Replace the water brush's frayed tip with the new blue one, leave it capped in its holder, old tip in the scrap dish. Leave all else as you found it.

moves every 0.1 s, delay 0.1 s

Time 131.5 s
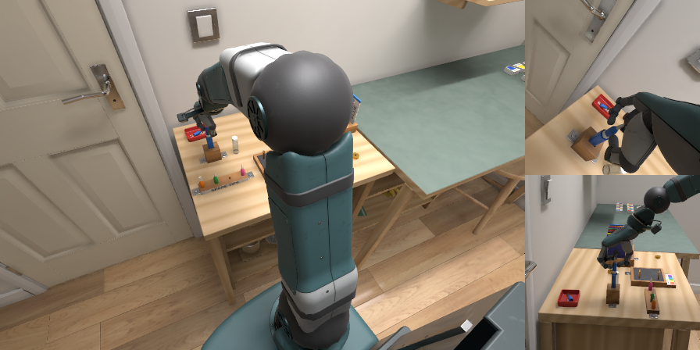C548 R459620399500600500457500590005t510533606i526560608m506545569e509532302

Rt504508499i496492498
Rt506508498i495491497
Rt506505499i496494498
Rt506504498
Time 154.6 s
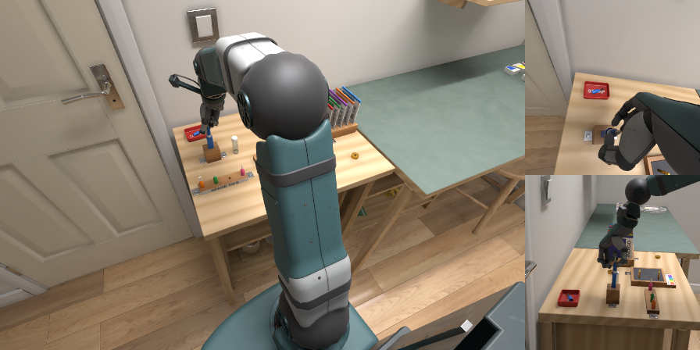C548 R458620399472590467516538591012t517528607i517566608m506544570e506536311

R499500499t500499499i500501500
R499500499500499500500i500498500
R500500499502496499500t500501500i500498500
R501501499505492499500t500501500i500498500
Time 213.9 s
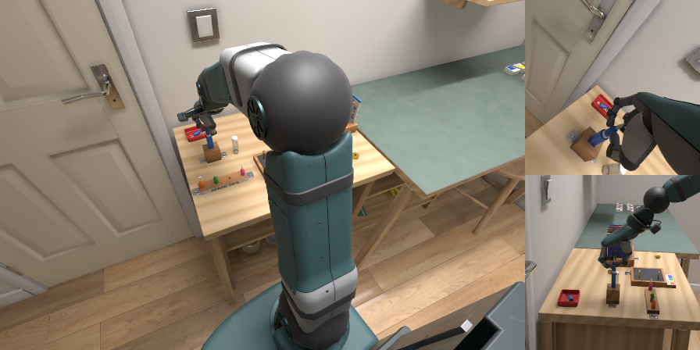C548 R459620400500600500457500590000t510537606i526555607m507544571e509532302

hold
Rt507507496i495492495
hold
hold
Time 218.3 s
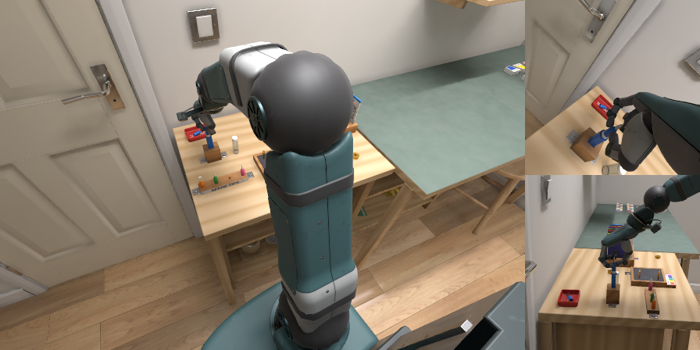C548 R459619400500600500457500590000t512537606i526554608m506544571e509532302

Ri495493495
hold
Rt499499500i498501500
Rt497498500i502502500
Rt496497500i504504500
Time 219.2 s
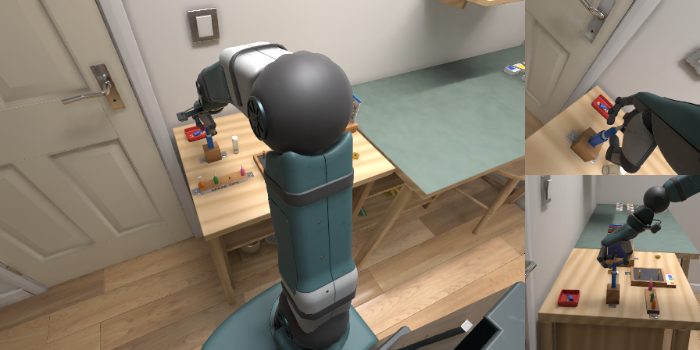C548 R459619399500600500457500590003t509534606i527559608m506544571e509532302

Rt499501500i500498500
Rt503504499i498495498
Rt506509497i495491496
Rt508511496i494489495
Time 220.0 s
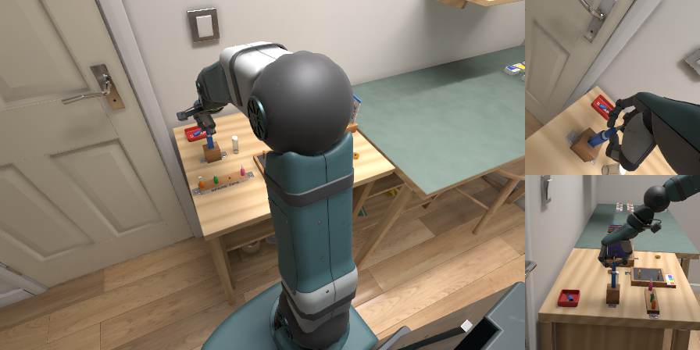C548 R459619400500600500457500590000t511537607i524555609m506544571e510532302

hold
hold
hold
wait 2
Rt502507496
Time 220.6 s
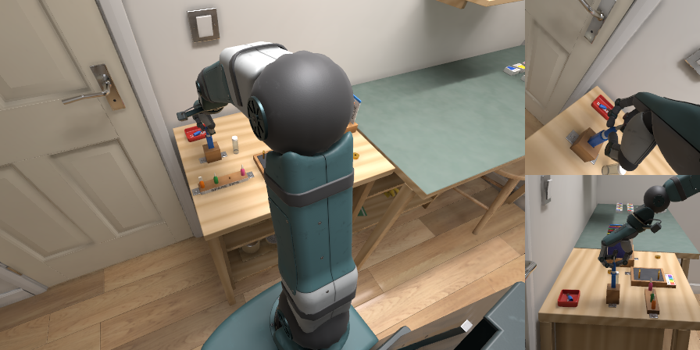C548 R459619400500600500457500590000t512537607i525555608m506544571e510532302

Rt499502498i500498498
Rt496498499i503503499
Rt497497500i503504500
Rt500496500i499505500
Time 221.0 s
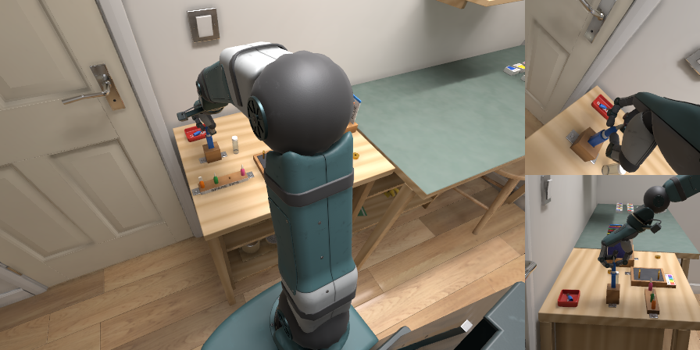C548 R459619400500600500457500591000t510537606i526555607m506544571e509532302

Rt505497500i495505500
Rt508497500i492504500
Rt499500500i501500500
Rt499500500i501500500m500500501
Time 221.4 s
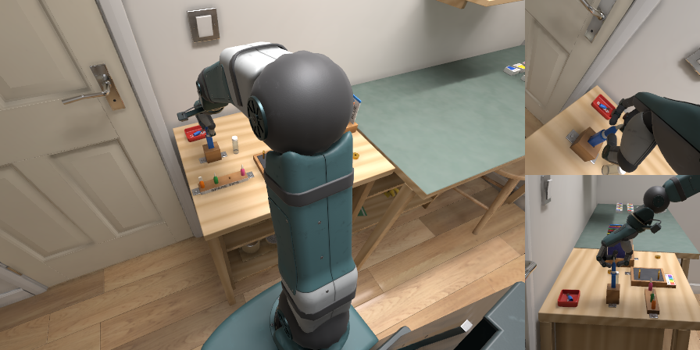C548 R459619400500600500457500590005t514533606i522562607m506544571e509532302

Rt502498500i497501500m500499503
Rt506497500i494502500
R500500500499499499500t504495500i495504500
R500501500497498497500i498504500
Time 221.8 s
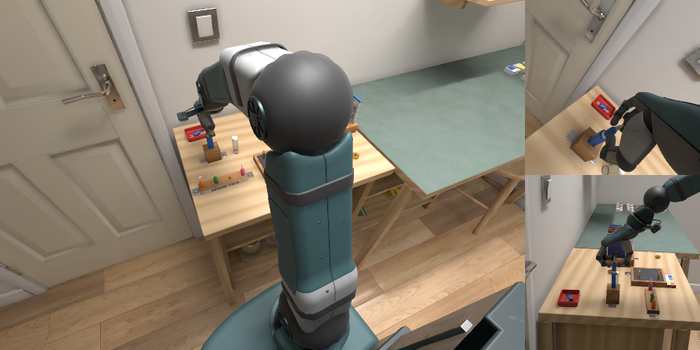C548 R459619400500600500457500590008t517531606i519563607m506543574e510532302

R500501501494496494500i499503500
R500502501491495492500t500499501
R499502501490494492500
R499502501490494492500
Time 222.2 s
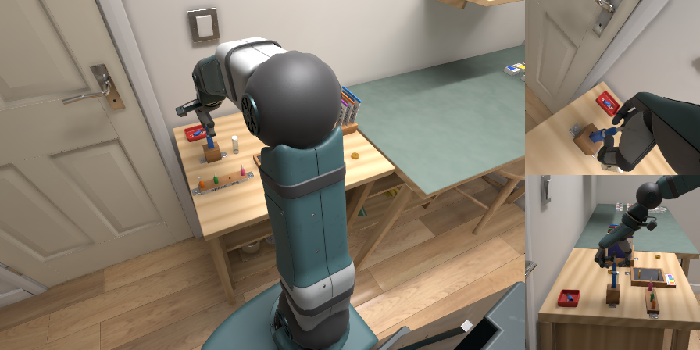C548 R460620399508599492453511588012t517528606i518567608m506543574e508533305

R499501501490494492500
R500501501491494493500
R500501500492495494500
R500501500
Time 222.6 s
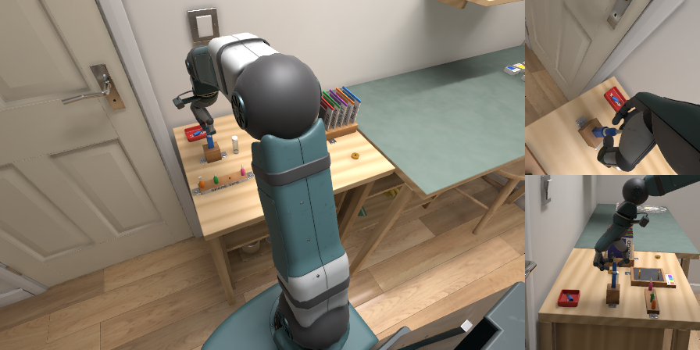C548 R460620399521595478448530580013t517527607i518567608m506543574e504537312

hold
hold
Rt500505500i500495500
hold
Ri500495500
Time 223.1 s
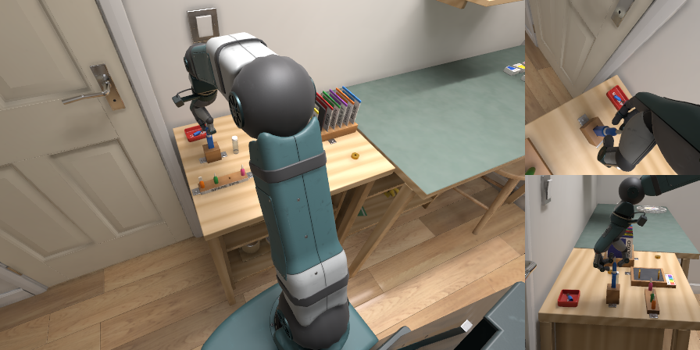C548 R460620399523594476447533578011t517528607i518566608m506543574e503538314

Ri500495500
Rt500501500i500495500
Rt500502500i500495500
Rt501502498i501497498
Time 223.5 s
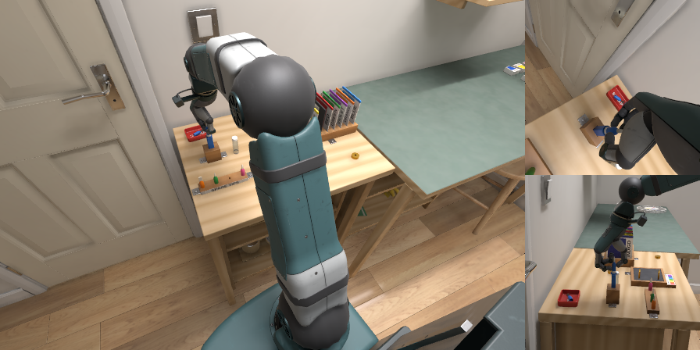C548 R460620399523594476447533578005t517532607i518560608m506543574e503538314

Rt501509494i502491494m500500497
Rt502515490i503486490
Rm500500497
R500500499499502500500t501516492i503484491m500500497
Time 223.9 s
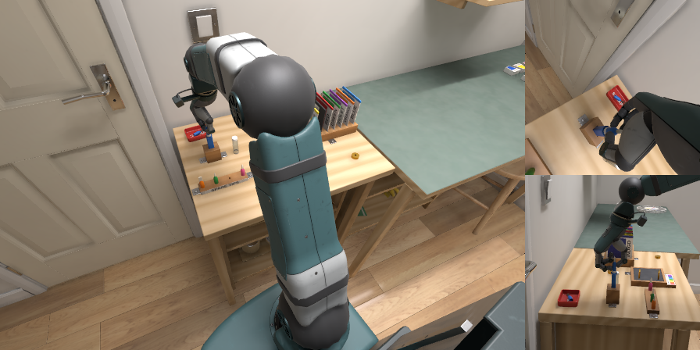C548 R460620399523594476447532578003t518533606i519559607m507544572e503538314

R501500499499506502500t500515493m500500497
R501500500498511503500t500516492m500500497
R501500500497515504500m500500497
R501500500497517504500m500500497
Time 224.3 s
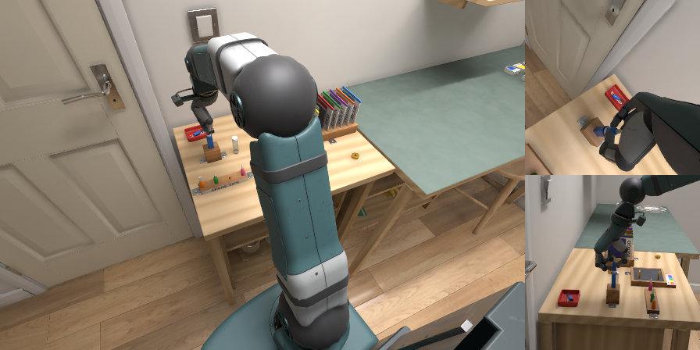C548 R460620399518595474453532582003t518533606i518559608m507544568e504538314

R501500500498517505500m500500497
R502500500498516505500
R502500500497516504500m500501498
R502500500497517504500
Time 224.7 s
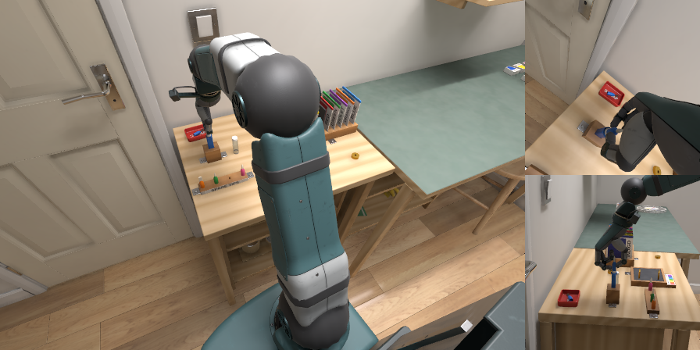C548 R459620399505595469471531591003t516533606i518559608m507544565e505537313

R501500500497517504500
R501500499497516504500
R502500499497516504500
R502500499497516505500
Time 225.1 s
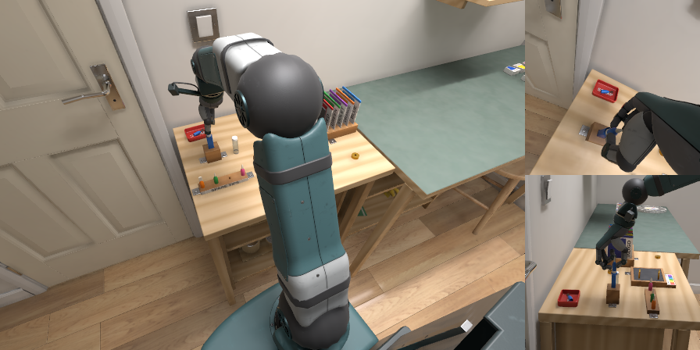C548 R459621399490593466491534594004t515533607i518559608m507545563e505537313

R502500499497516504500
R502500499498513504500
R502500499498507502500t506517490m500501499
hold
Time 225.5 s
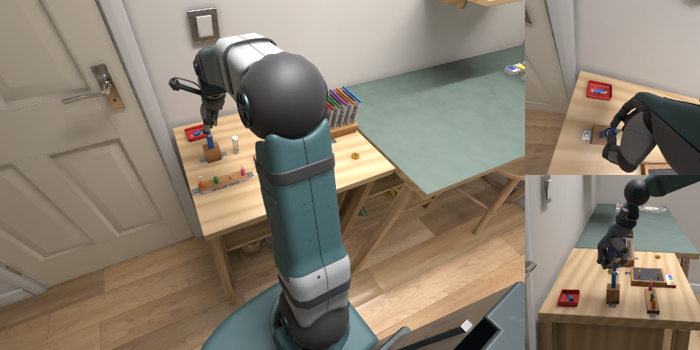C548 R459620399478592466507536593004t514533607i518559608m507545563e506536311

hold
hold
hold
Rt507517489i503485493
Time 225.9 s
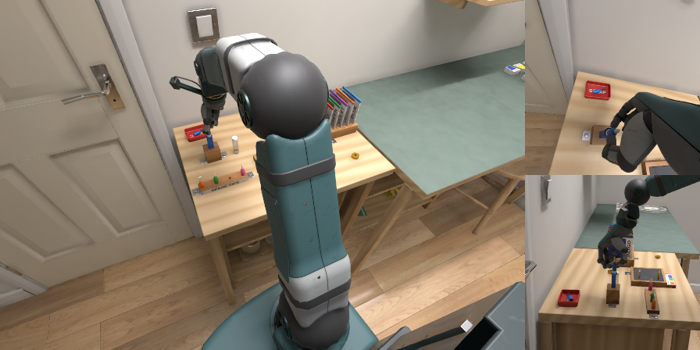C548 R459620399476591467511536593004t514533607i518558606m507546563e506536311

hold
hold
hold
R500500500500500500500
hold
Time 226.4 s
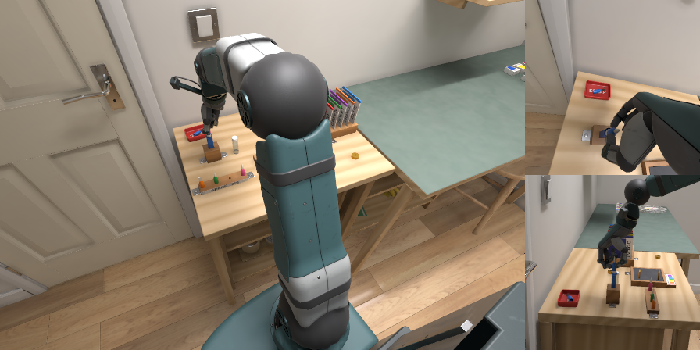C548 R459620399476591467510537593004t515533607i519558606m507546562e506536311

hold
hold
Rt504511494i501491497
Rt501502499i500498500
Rt500498500i500502500
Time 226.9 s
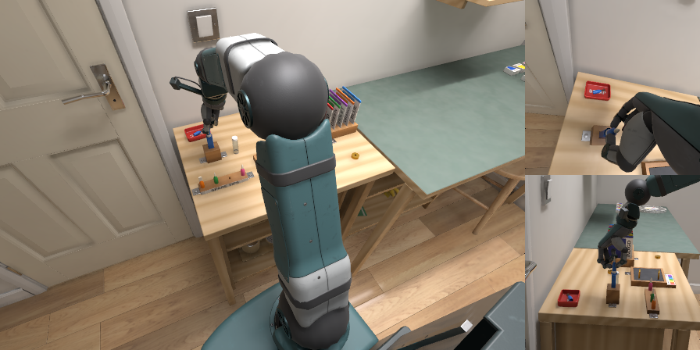C548 R459620399476591467510536593004t515532607i518558607m507546562e506536311

Rt500496500i499504500
Rt500493499i499509500m500499502
Rt501494499i499508501m500498506
Rt502497499m500498507
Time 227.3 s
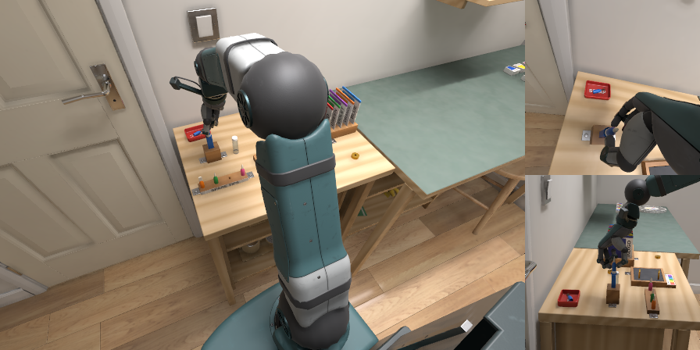C548 R459620399476591467510536593011t515528608i518563607m507545563e506536312

Rt502500499m500499507
R500498500501499500500m500500506
R500493499503495499500
R500487498506490499500
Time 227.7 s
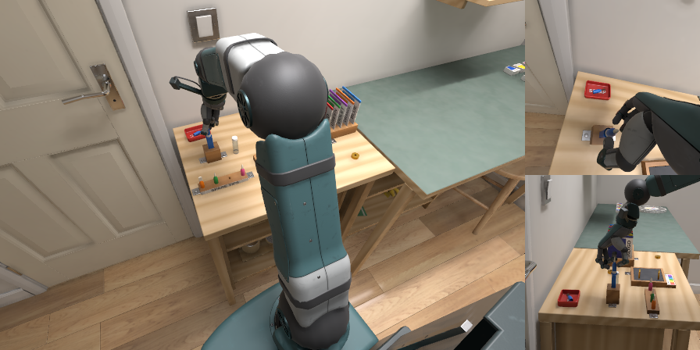C548 R459620399476591467510536593015t516525606i517568608m507543572e506536312

R500483499508487498500
R500483500509487498500
R501484501510487498500m500500501
R505488500510487497500
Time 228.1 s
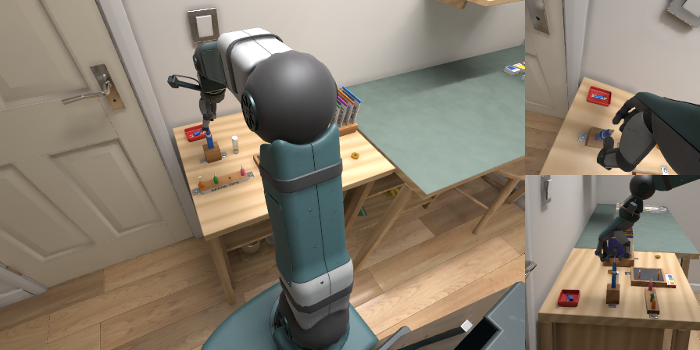C548 R459615399482594472497528596015t517525606i517568608m507543574e508534307

R513497502509489497500
R521507504509491496500
R529516506510492496500
R533520506511493495500
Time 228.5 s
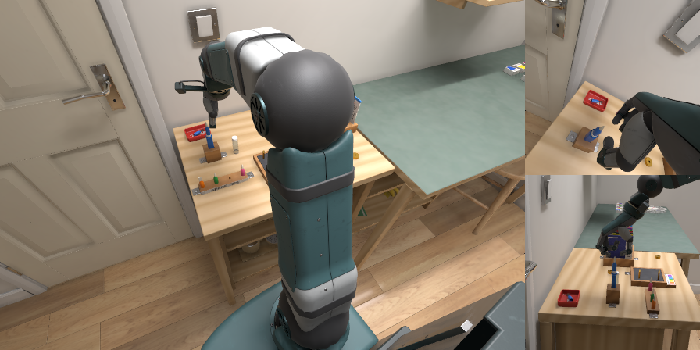C548 R464613401491598485480513597015t517525606i517568608m507543574e511532303

R532521506510494495500
R526521505508495496500
R516520504505497497500
R509515502
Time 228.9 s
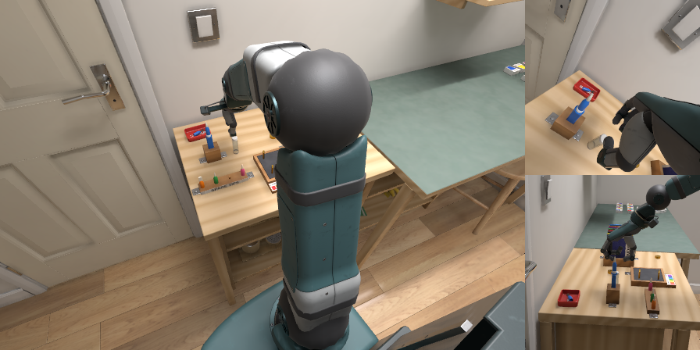C548 R477621403499600498472501596015t517525606i517568608m507543574e513531301

R503508501
R501502500501500500500
R501500500
R501500500500500500500
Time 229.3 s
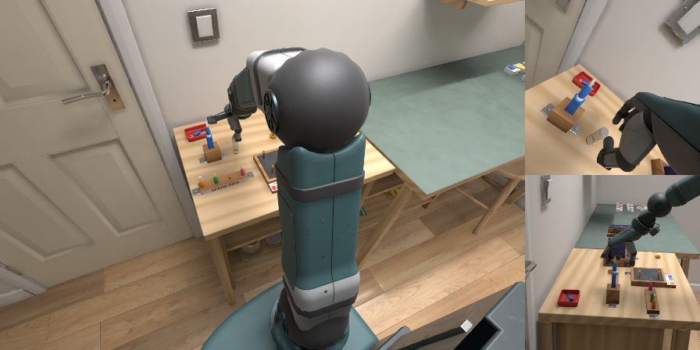C548 R479625404500600500471500596015t517525606i517568608m507543574e513531303

R500500500
hold
hold
R498510504
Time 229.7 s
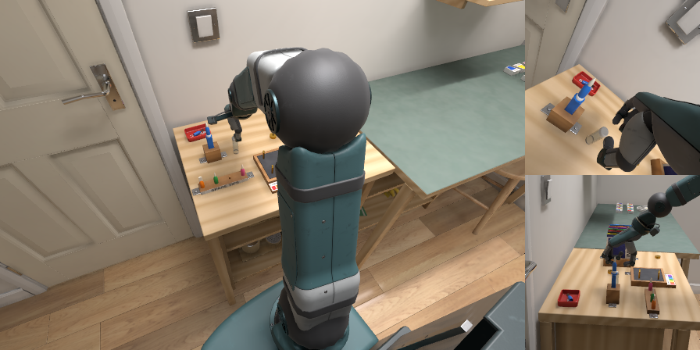C548 R479625404500600500471500596015t517525606i517568608m507543574e514531302

R497521508
R498525507
R499520503
R500511500
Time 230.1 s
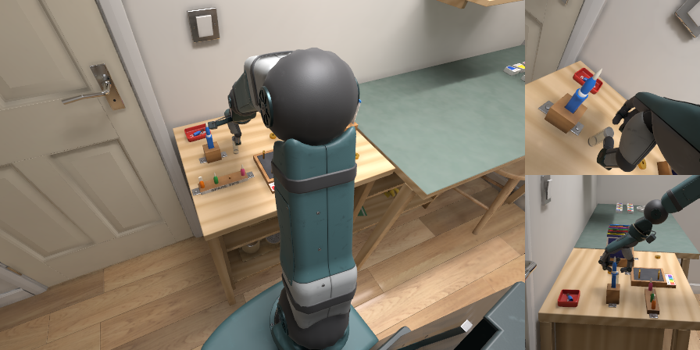C548 R478632406500600500471500596015t517525606i517568608m507543574e512533307

hold
hold
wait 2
Rt501505500i500495500
hold
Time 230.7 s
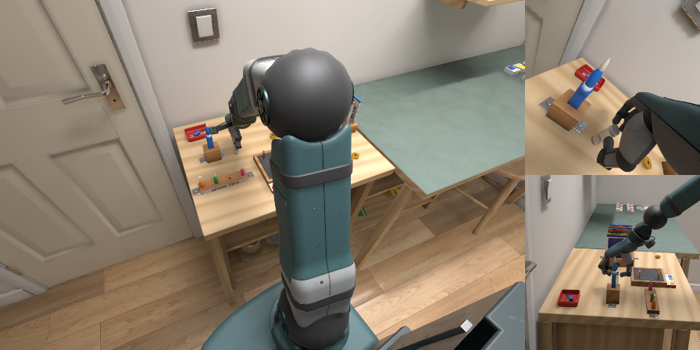C548 R478635406500600500471500596015t517525606i517568608m507543574e512534309

Ri501495500
Ri501495500
Rt500502500i500495500
Rt500498500i500499500
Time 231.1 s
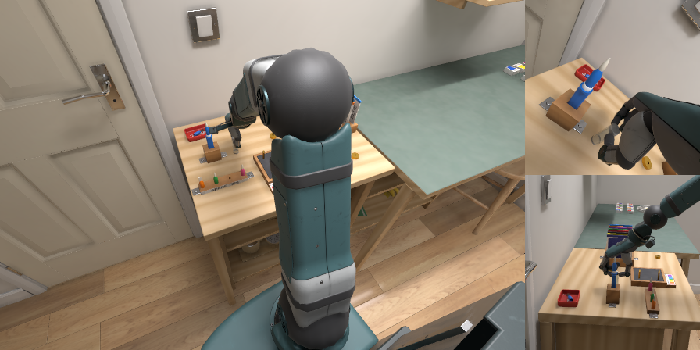C548 R478635406500600500471500596008t517530606i518563608m507543574e512534309

Rt500500499i500499499m500500499
Rt501503498i501497498m500500497
R500498500t501505498i501496498
R500488500m500500497
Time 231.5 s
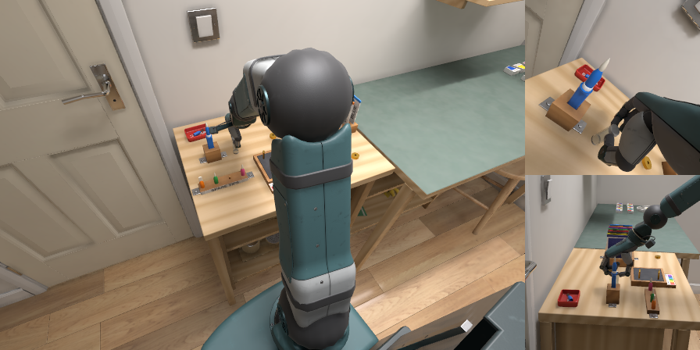C548 R478635406500600500471500596007t518530606i518561608m507543573e512534309

R500476500t500505499i501494498m500500497
R499463499m500500497
R497455498500499500500t500505498i501493497m500500497
R494451498500498500500m500500497
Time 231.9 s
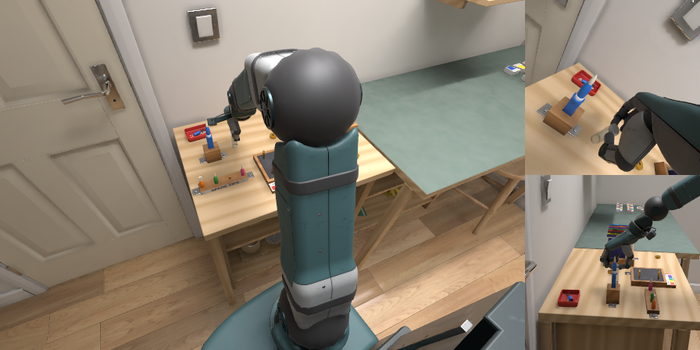C548 R478626406500600500471500596006t518531606i518561608m507544569e513532305

R491451497500498500500
R486454495499497500500m500500497
R481457493499496500500
R475465492500495500500
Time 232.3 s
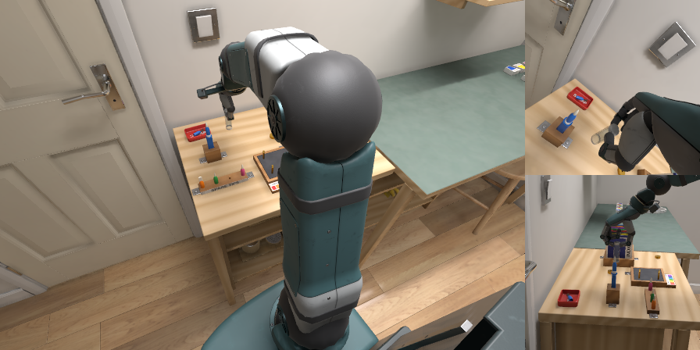C548 R475608405500600501469499595006t518532606i518561608m507544566e514530298

R472473491500494500500m500501498
R473481491500494500500
R478487492500495500500
R484497495500497500500
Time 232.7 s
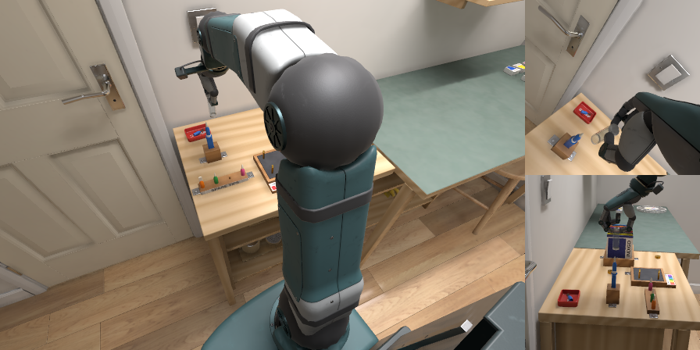C548 R464594401500600500460500592006t518532606i518561608m507544563e513530295

R490506497500498500500
R494507498
hold
hold
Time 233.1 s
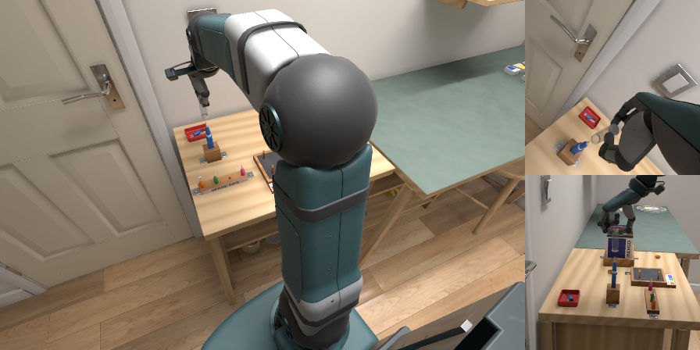C548 R460594400500600500457500590006t518532606i518561608m507545563e512530296

hold
hold
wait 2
R501510500
R501520500
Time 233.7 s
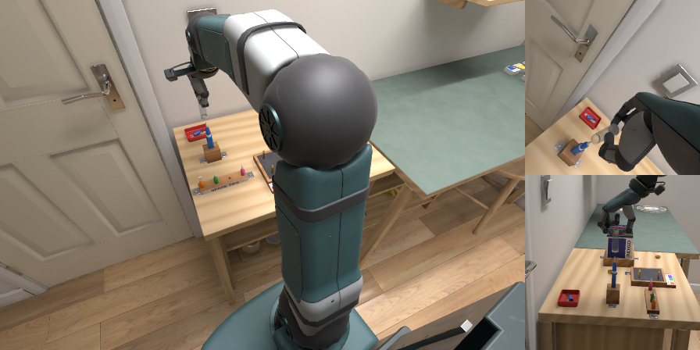C548 R459594400500600500457500590006t518532606i518561608m507545563e512530296

R501526501
R501526501
R501522500
R500517500
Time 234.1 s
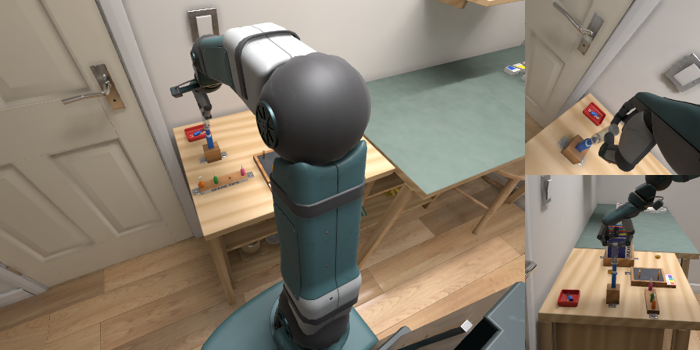C548 R460605400500600500457500590006t518532606i518561608m507545563e512530297

R500509500
hold
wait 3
R500501500
R500503500
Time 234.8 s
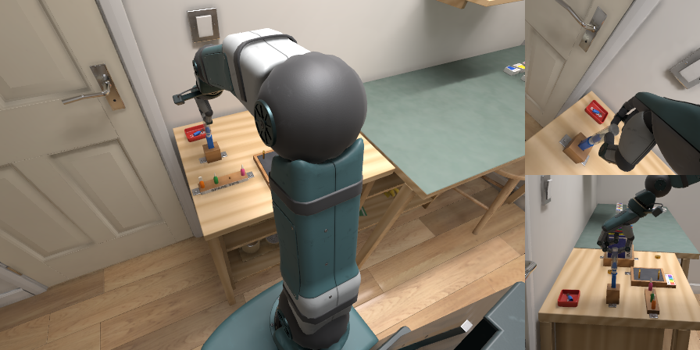C548 R460608400500600500457500590006t518532606i518561608m507545563e511530298

R500504500
R500503500
R500502500
R500502500
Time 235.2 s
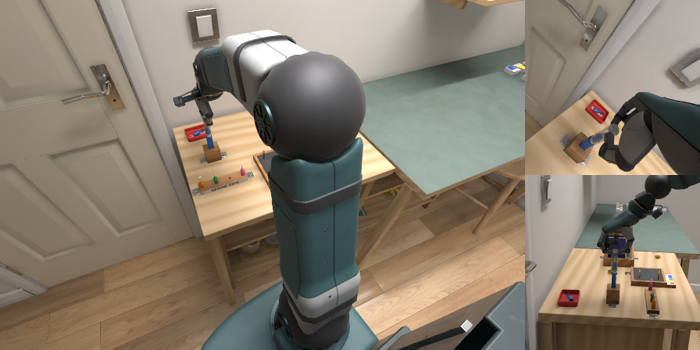C548 R460609400500600500457500590006t518532606i518561608m507545563e511531299

R500502500
R500502500
R500502500
R500502500
